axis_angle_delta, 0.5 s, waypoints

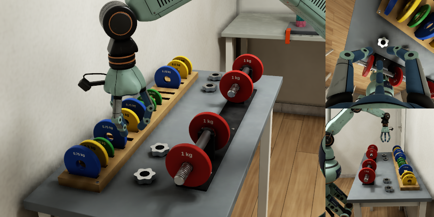R 482 336 168, -1 1 -100, -1 -100 -1, 37, tips 0 -27 147, 23 14 146, -23 13 147. Base. Camera 50 1155 635, 35 -84 -42, -93 -36 -6

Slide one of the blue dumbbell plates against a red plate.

position: 10.1 1.4 -1.2; rotation: 0.12 -0.99 0.04 0.3; gripper: 3.8; index: 0.0 0.0 0.0; middle: 0.0 0.0 0.0
base: 0.0 0.0 0.0
